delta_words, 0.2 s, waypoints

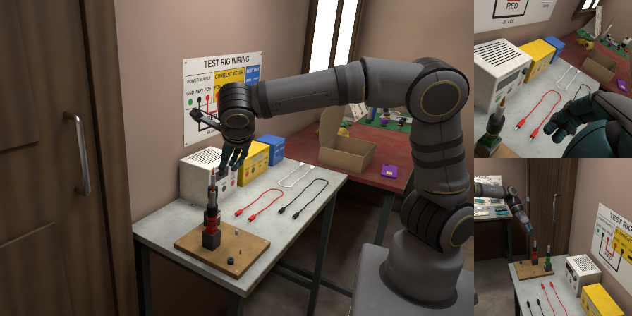R -3 317 706, -28 95 15, 51 1 86, 40, tips 12 13 104, 20 65 105, 6 66 105. Base. Camera 559, 2 38 92, 100 -5 0

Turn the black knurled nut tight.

R right 24 up 4 near 8 tipaway 3 ccw 4 tipleft 5 close 1t500500500i500500500m500500500 B500500500
